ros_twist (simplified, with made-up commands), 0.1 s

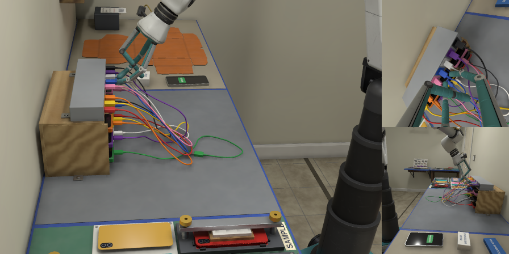R 632 -381 1042, 54 -22 -81, -75 30 -58, 46, tips 0 53 154, 15 9 199, -15 9 200. Base. Camera 1068 762 1596, -44 -74 -50, -87 48 5

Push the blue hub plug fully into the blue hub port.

twist: {linear: {x: 0.006, y: 0.000, z: -0.019}, angular: {x: 0.00, y: 0.00, z: 0.00}}
gripper: {position: 0.046}
thumb: {thumb_x: 0.000, thumb_y: 0.000, thumb_z: 0.000}
index: {index_x: 0.000, index_y: 0.000, index_z: 0.000}
middle: {middle_x: 0.000, middle_y: 0.000, middle_z: 0.000}
cmd_vel: {linear: {x: 0.000, y: 0.000}, angular: {z: 0.00}}
